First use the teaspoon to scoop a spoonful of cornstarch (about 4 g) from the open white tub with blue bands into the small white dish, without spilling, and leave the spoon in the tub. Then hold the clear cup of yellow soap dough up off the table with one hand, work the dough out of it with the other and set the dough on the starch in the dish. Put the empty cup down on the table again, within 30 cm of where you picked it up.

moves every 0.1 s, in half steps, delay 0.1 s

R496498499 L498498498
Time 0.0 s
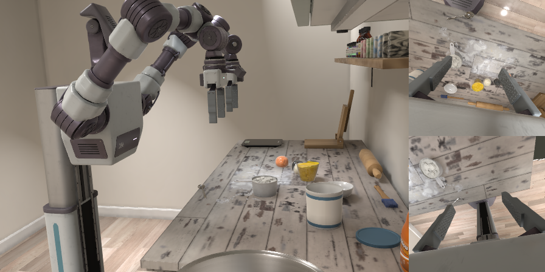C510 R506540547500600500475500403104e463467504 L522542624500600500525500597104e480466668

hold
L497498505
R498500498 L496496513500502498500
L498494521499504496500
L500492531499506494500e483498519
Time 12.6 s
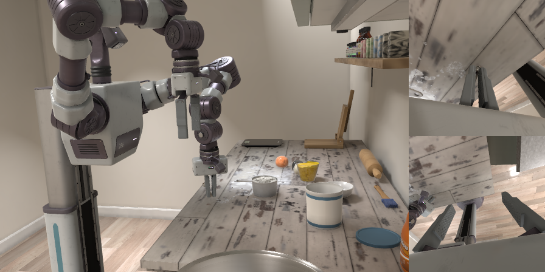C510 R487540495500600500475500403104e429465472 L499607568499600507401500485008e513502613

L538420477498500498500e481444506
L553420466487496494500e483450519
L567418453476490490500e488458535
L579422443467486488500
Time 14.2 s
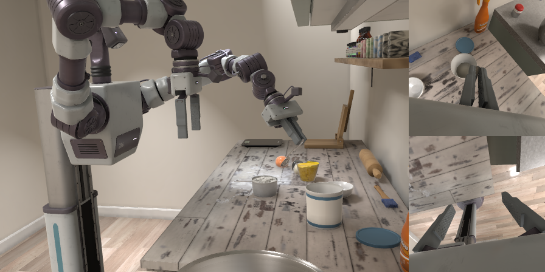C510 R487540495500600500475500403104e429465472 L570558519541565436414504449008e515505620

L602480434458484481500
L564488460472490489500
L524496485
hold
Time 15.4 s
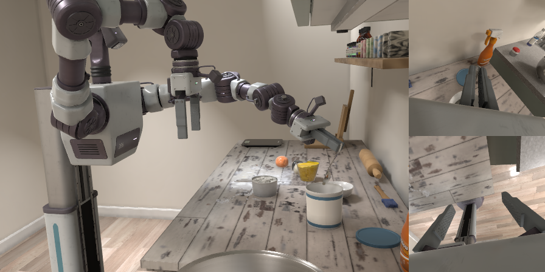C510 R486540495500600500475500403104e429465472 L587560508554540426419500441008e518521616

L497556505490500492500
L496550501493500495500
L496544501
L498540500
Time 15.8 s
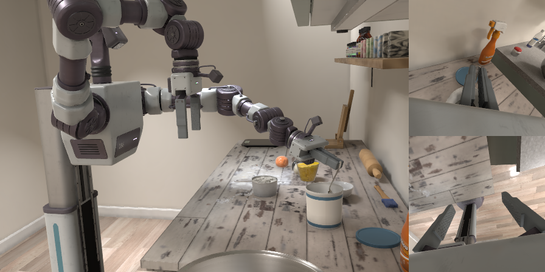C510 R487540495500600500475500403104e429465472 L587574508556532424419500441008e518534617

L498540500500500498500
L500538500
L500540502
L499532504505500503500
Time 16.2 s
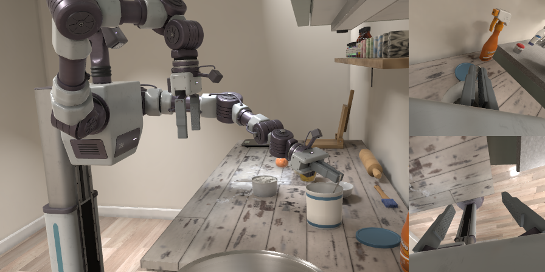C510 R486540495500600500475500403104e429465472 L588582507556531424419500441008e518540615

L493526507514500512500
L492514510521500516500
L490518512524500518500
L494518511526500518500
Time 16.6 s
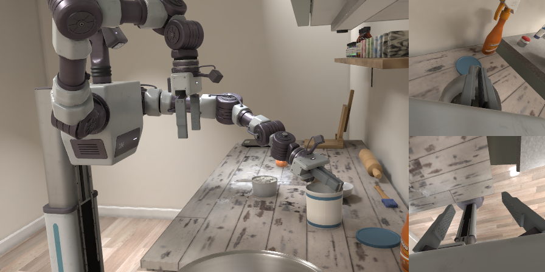C510 R486540495500600500475500403104e429465472 L587587508553543427419500441008e517536612

L494518509526500518500
L492516512523498516500
L487514517519498515500
L488506514519500513500
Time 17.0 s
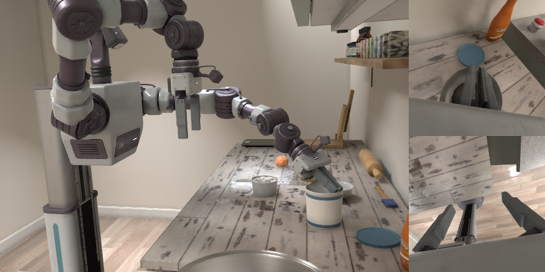C510 R487540495500600500475500403104e429465472 L586591510547561436420500441008e516531605

L496496503523502514500
L498484490527506511500
L490476481525512503500
L480476481523516492500
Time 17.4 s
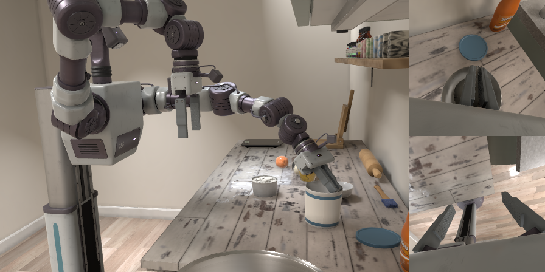C510 R487540495500600500475500403104e429465472 L585591509539574445418502443008e509527588

L473478485522522486500
L470486491522524486500
L470490493520526486500
L468496494520526486500
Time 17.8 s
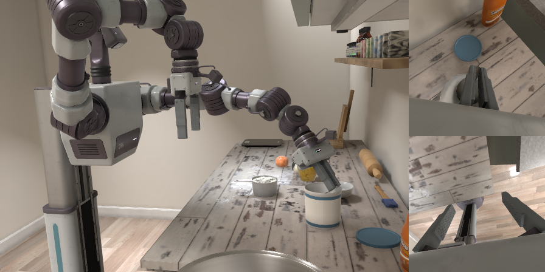C510 R486540495500600500475500403104e429465472 L582588505538578451412515456008e505524582

L468496492520526486500
L466496494520526486500
L465500496520528488500
L467500500520528488500
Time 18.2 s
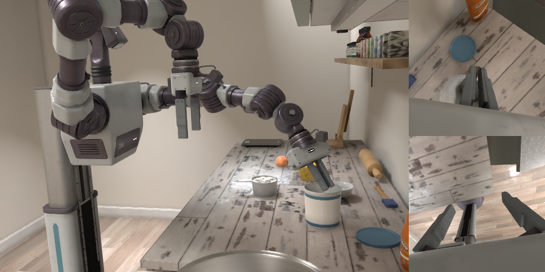C510 R487540495500600500475500403104e429465472 L576587503537582456407530479008e502520578

L468502502520528488500
L468500502520528488500
L468500504519528490500
L469502506519528490500
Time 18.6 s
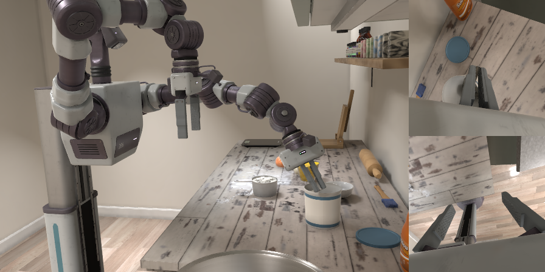C510 R487540495500600500475500403104e429465472 L570588502535585460408539502008e500516577

L471502509519528490500e490500488
L471504509521530490500e489504486
L472502511519530492500e492502489
L472502511519530492500e492498491
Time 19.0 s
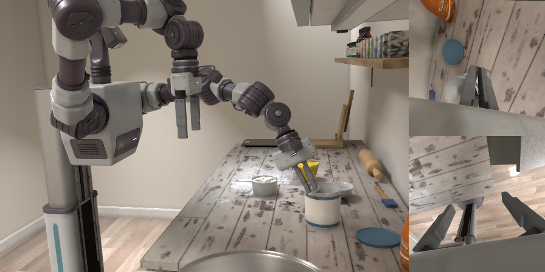C510 R487540495500600500475500403104e429465472 L565589502533588465414543526008e499514576

L472500513519528492500e495502493
L472498515519530492500
L475492517517530493500
L477486519517532493500
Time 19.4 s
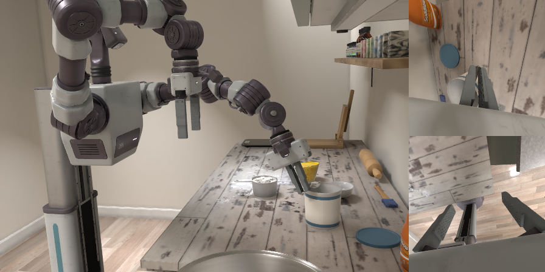C510 R486540495500600500475500403104e429465472 L560589504531590469422543546008e499513576

L479480520515530493500e498486502
L481482516513524495500e498496502
hold
L495496507502504500500
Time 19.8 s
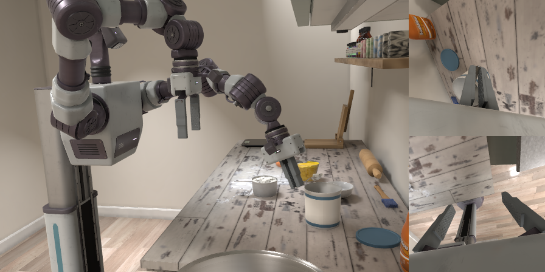C510 R486540495500600500475500403104e429465472 L557586507530591472436540565008e499508578

hold
L499498504
hold
hold
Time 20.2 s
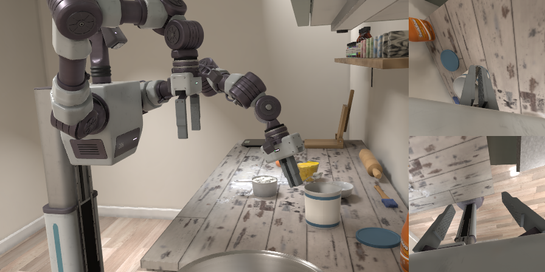C510 R487540495500600500475500403104e429465472 L556586507529592473437540567008e499508577

L517496536502502500500
L537496568
L551494588502504498500
L551498588502504500500
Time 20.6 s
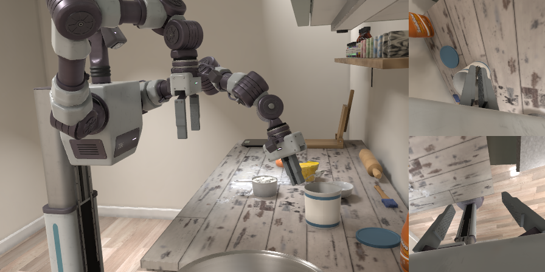C510 R486540494500600500475500403104e429465472 L561585515529592473438539568008e504506586

L551500588504504499500
L546504583504504499500
L543514579506506497500
L543524577
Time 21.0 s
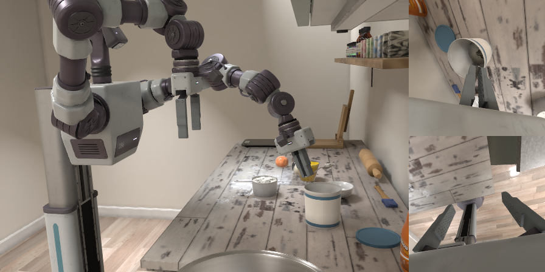C510 R487540495500600500475500403104e429465472 L572586532529592474441538571008e509505597

L540534572504504499500
L537542566504504499500
L533548557504504497500
L533550555504504497500
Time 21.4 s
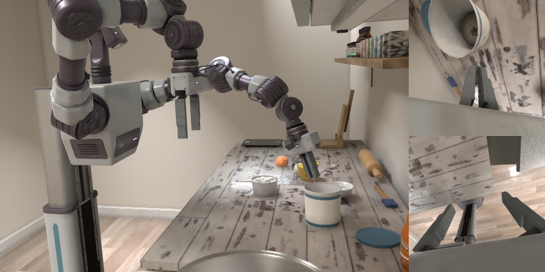C510 R487540495500600500475500403104e429465472 L579592544529593476443537574008e512508602

L528548550500504498500
L525540546495502497500
L517520527483498495500
L510500508470494493500
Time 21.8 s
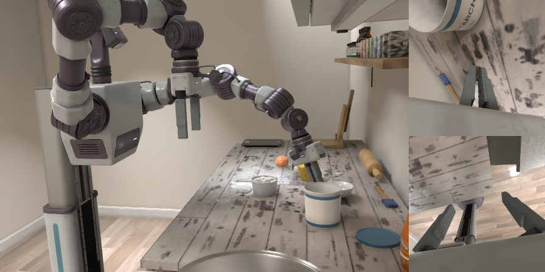C510 R487540495500600500475500403104e429465472 L585602553530592476445537575008e515515608

L503486495462492491500
L501482492460492491500
L501482492460492491500
L502480491460492491500
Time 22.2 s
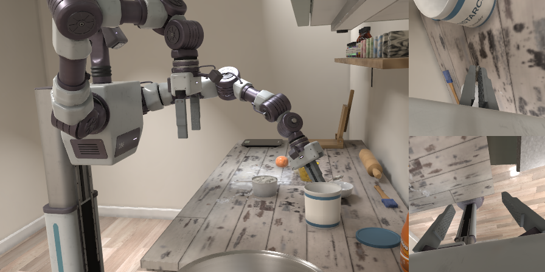C510 R486540495500600500475500403104e429465472 L587601553537581454445559559008e519518629

L503480493460492491500
L503478493460492491500
L501478496460492491500
L500480498460494493500
